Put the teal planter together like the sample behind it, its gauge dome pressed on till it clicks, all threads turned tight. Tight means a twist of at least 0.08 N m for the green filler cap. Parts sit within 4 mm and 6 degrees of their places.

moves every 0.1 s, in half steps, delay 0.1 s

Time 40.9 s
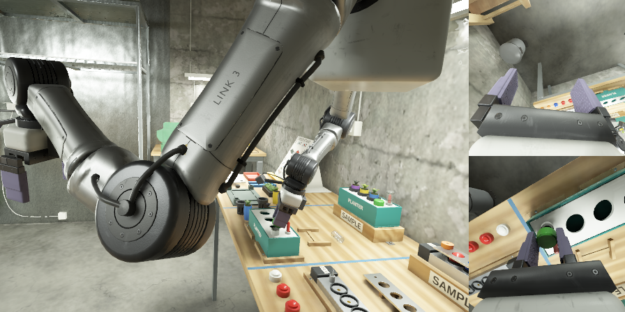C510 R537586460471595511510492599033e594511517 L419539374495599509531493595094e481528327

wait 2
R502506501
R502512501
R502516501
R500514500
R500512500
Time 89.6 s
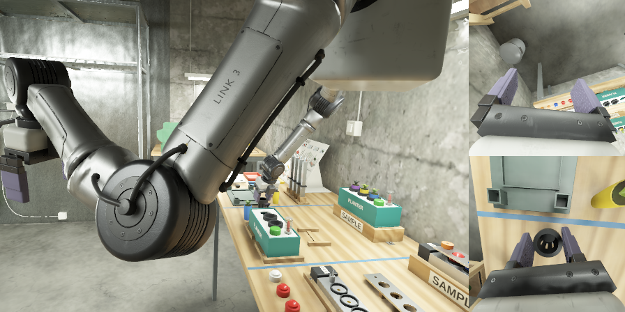C510 R533602562482590539591500542049e586493531 L419539374495599509531493595094e481528327

R500484500
R500464497
R499442489500498500500
R498426472500496500500
R496418444498492499500
R494420418498488499500
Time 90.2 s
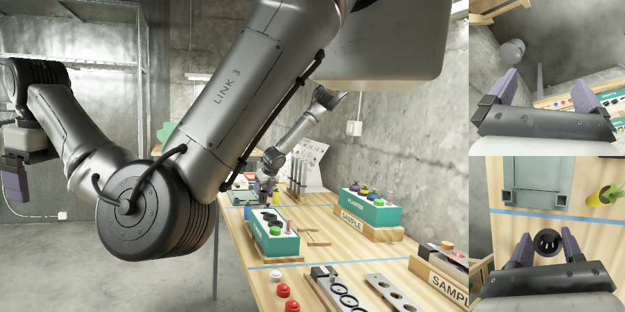C510 R533591559481590539590500543049e592485534 L419539374495599509531493595094e481528327

R493434398500486500500
R495446387500486500500
R493460380498484499500
R491474379498482499500
R490492383499484502500
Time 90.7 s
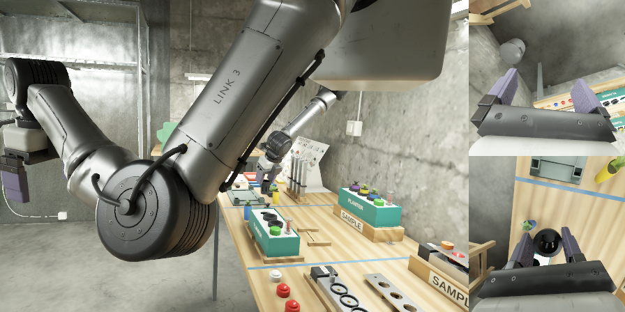C510 R532574533478591536584499554049e599476536 L419539374495599509531493595094e481528327

R492508393499486502500
R495520420500490500500
R498528448500492500500
R497526473
R499522489
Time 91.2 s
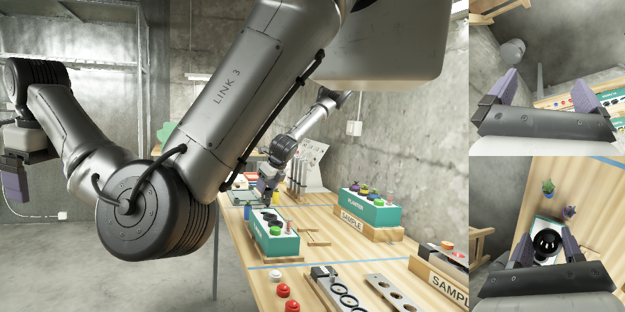C510 R530575510473591533578500563049e596485533 L419539374495599509531493595094e481528327

R500514497
R501510498
hold
R500502500
hold
